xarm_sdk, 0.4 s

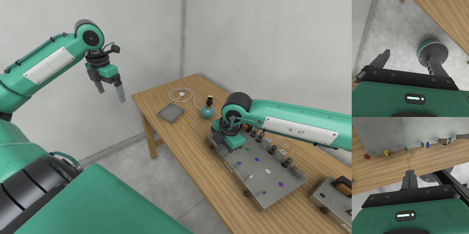R 475 60 139, -1 0 -100, -57 -82 1, 0. L 396 506 282, 0 0 -100, 0 -100 0, 110. Base. Camera 125 46 604, 62 38 -69, 52 -86 0
right.set_servo_cartesian([475.5, 59.8, 139.1, 179.7, 0.3, -34.5])
right.set_gripper_position(4)
left.set_servo_cartesian([396.2, 505.7, 282.4, 179.9, 0.1, 0.0])
left.set_gripper_position(850)
base.move(0.0, 0.0, 0.0)

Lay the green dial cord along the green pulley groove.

right.set_servo_cartesian([470.8, 62.8, 116.7, 179.7, 0.3, -34.5])
right.set_gripper_position(38)
left.set_servo_cartesian([396.1, 505.6, 282.5, 179.9, 0.2, 0.0])
base.move(0.1, 0.2, 0.0)
